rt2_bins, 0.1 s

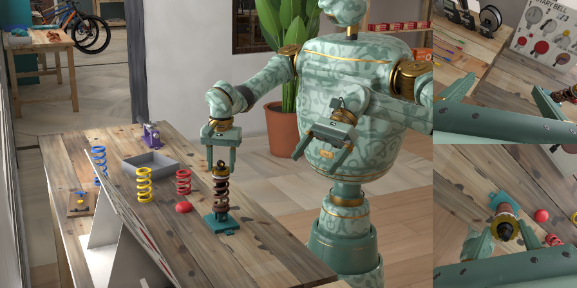R 587 -59 187, 1 -1 -100, 57 -82 1, 52. L 541 231 272, 75 -7 -65, -10 -100 0, 110. Base. Camera 1531 946 745, -64 -69 -33, -73 68 -1

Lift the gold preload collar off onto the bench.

0 128 128 129 128 128 142 156 128 128 128 128 128 128 0 128 128 128
